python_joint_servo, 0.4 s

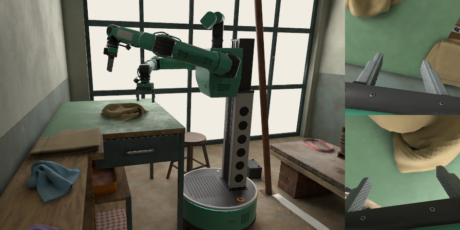R joints 87 41 -93 116 85 -87 20, 504 -144 891, 0 0 -100, 82 -57 0, 110. L joints 105 17 -87 68 -88 95 -119, 725 71 1119, 19 1 -98, -16 99 -2, 64. Torso joints 584. Base. Camera 642 1588 1225, -18 -95 -25, -98 18 1
right.servo_j([1.511, 0.711, -1.616, 2.019, 1.491, -1.511, 0.344])
right.gripper.move(0.110)
left.servo_j([1.837, 0.292, -1.526, 1.188, -1.541, 1.662, -2.085])
left.gripper.move(0.064)
torso.move(0.584)
base.move(0.000, 0.000, 0.000)

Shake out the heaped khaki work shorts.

left.servo_j([1.741, 0.336, -1.560, 1.328, -1.554, 1.617, -1.793])
